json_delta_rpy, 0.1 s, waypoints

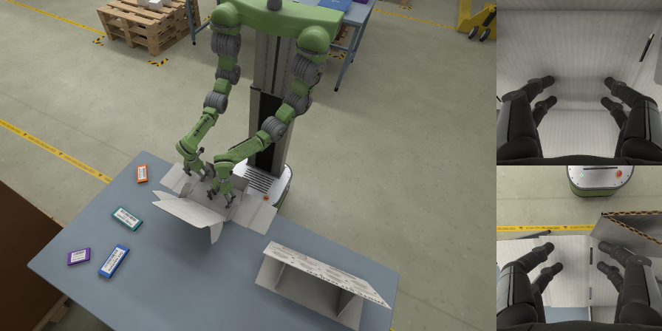R 499 -146 827, -12 -1 -99, 0 100 -1, 66, tips 19 -45 147, 18 37 146, -18 37 147, -18 -36 147. L 567 34 821, 17 -1 -98, 2 100 -1, 75, tips 18 46 147, 18 -45 147, -18 -45 147, -18 45 147. Base. Camera 1080 416 1959, -54 -25 -80, -46 89 2

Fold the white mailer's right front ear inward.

{"right": {"position": {"x": 7.6, "y": -7.1, "z": 24.3}, "rotation": {"roll": 0.0, "pitch": 0.1, "yaw": 0.0}, "grip": 0.39, "thumb": {"thumb_x": 0.0, "thumb_y": 9.0, "thumb_z": 0.0}, "index": {"index_x": 0.0, "index_y": -8.5, "index_z": 0.0}, "middle": {"middle_x": 0.0, "middle_y": -8.5, "middle_z": 0.0}, "ring": {"ring_x": 0.0, "ring_y": 8.1, "ring_z": 0.0}}, "left": {"position": {"x": -1.9, "y": 1.0, "z": -16.7}, "rotation": {"roll": 1.1, "pitch": -0.1, "yaw": -0.5}, "grip": 0.78, "thumb": {"thumb_x": -0.8, "thumb_y": 6.5, "thumb_z": 0.1}, "index": {"index_x": 0.0, "index_y": -17.4, "index_z": 0.0}, "middle": {"middle_x": 0.0, "middle_y": -0.3, "middle_z": 0.0}}, "base": {"forward": -0.1, "left": -0.2, "turn_left": -0.1}}
